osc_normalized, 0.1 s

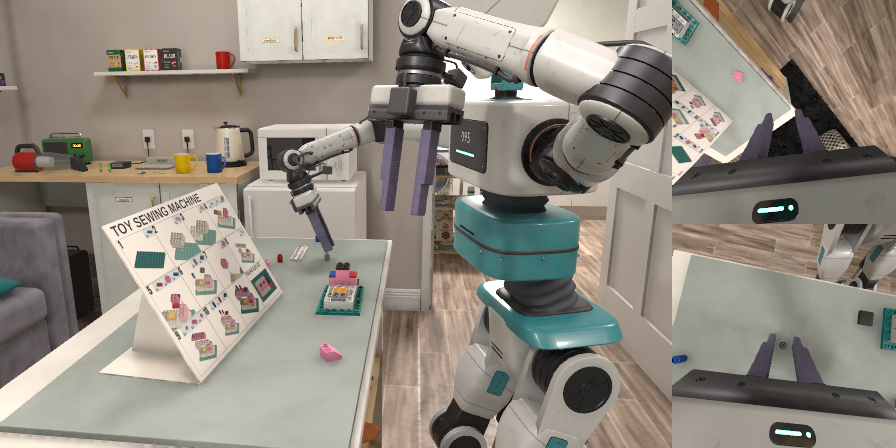R 386 -409 878, -38 9 -92, 23 97 0, 32. L 353 313 1141, 15 13 -98, -68 73 -1, 41. Base. Camera 541 1061 1303, -12 -96 -24, -99 12 -2

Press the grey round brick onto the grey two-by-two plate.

[-0.007, -0.004, -0.029, 0.000, 0.000, 0.000, 0.50, 0.000, 0.000, 0.000, 0.000, 0.000, 0.000, 0.36, 0.000, 0.000, 0.000]
